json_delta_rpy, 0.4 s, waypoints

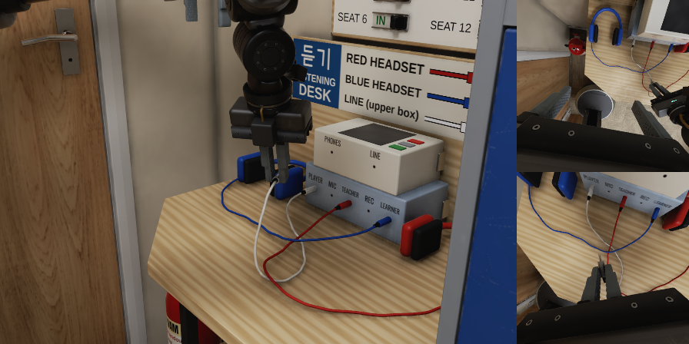R 575 -198 866, 22 15 -96, 61 -79 2, 11. L 582 28 1084, 0 0 -100, 0 -100 0, 110. Camera 122 -839 1166, 51 78 -36, 84 -55 0

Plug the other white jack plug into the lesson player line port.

{"right": {"position": {"x": 96.2, "y": -29.3, "z": -3.0}, "rotation": {"roll": 4.0, "pitch": -4.5, "yaw": -28.5}, "grip": 0.00}, "left": {"position": {"x": 0.1, "y": 0.6, "z": -0.3}}}
